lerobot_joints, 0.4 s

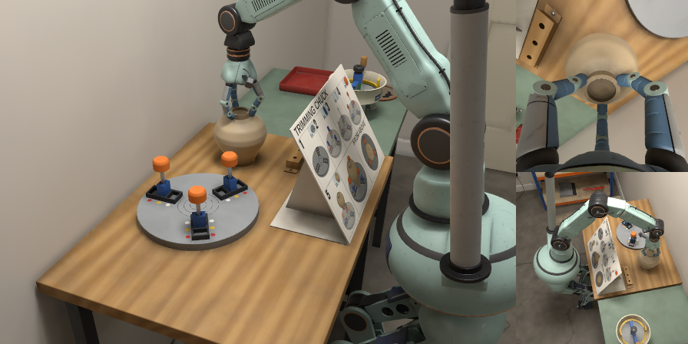R joints 16 24 87 3 59 -29, 500 -143 156, 0 0 -100, 98 21 0, 48, tips 0 -32 146, 27 16 146, -29 17 146. Torso joints 198. Base. Camera -48 1036 766, 33 -78 -53, -92 -39 0
{"j1.pos": 15.8, "j2.pos": 24.0, "j3.pos": 86.8, "j4.pos": 3.3, "j5.pos": 59.4, "j6.pos": -29.1, "grip.pos": 34, "thumb_x.pos": 0.0, "thumb_y.pos": -32.0, "thumb_z.pos": 146.2, "index_x.pos": 26.7, "index_y.pos": 16.3, "index_z.pos": 146.1, "middle_x.pos": -28.7, "middle_y.pos": 17.1, "middle_z.pos": 146.0, "t1.pos": 198.4, "forward.pos": 0.0, "left.pos": 0.0, "turn_left.pos": 0.0}

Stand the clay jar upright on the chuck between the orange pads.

{"j1.pos": 15.0, "j2.pos": 22.7, "j3.pos": 84.7, "j4.pos": 3.0, "j5.pos": 62.5, "j6.pos": -29.7, "grip.pos": 24, "thumb_x.pos": 0.0, "thumb_y.pos": -0.3, "thumb_z.pos": 130.9, "index_x.pos": -9.0, "index_y.pos": -5.0, "index_z.pos": 122.3, "middle_x.pos": 9.4, "middle_y.pos": -5.9, "middle_z.pos": 121.7, "t1.pos": 198.4, "forward.pos": 0.1, "left.pos": 0.0, "turn_left.pos": 0.0}
